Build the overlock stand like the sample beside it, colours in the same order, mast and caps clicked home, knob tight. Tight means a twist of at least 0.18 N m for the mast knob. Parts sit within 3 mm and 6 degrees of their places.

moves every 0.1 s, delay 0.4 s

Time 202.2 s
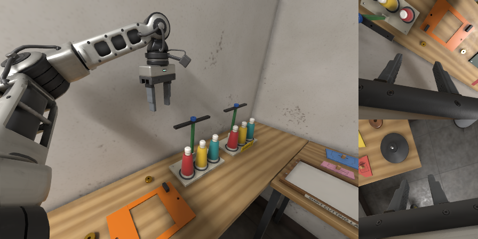C525 R697565214522597513551500414037e623536179 L488537356500600500444500417060e430509323 E535525

hold
hold
hold
hold
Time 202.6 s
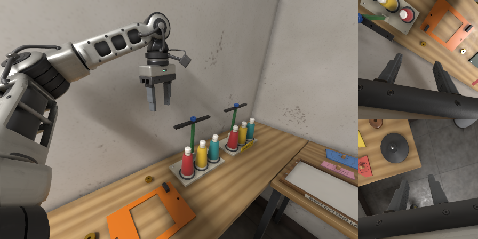C525 R697565214522597513551500414037e623536179 L488537356500600500444500417060e430509323 E535525

hold
hold
hold
hold
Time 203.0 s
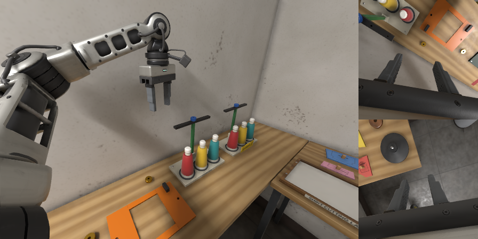C525 R697565214522597513551500414037e623536179 L488537356500600500444500417060e430509323 E535525

done
